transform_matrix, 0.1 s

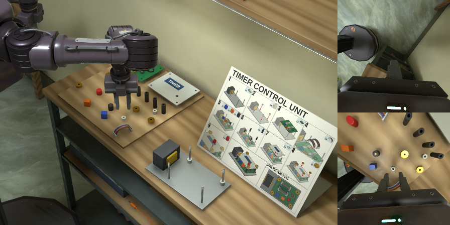R 394 -253 82, 0 -1 -100, 61 -79 0, 28. L 454 252 137, 0 -1 -100, 96 29 0, 0. Base. Camera -636 -1239 1307, 59 45 -66, 61 -80 0
right matrix: 0.789 0.615 -0.002 0.394 0.615 -0.789 -0.006 -0.253 -0.005 0.004 -1.000 0.082; gripper: 0.028
left matrix: -0.288 0.958 -0.002 0.454 0.958 0.288 -0.006 0.252 -0.005 -0.004 -1.000 0.137; gripper: 0.000
base: 0.000 0.000 0.000

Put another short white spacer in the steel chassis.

right matrix: 0.789 0.615 0.001 0.395 0.615 -0.789 -0.004 -0.248 -0.001 0.004 -1.000 0.053; gripper: 0.031
left matrix: -0.288 0.958 -0.002 0.454 0.958 0.288 -0.006 0.251 -0.005 -0.003 -1.000 0.137
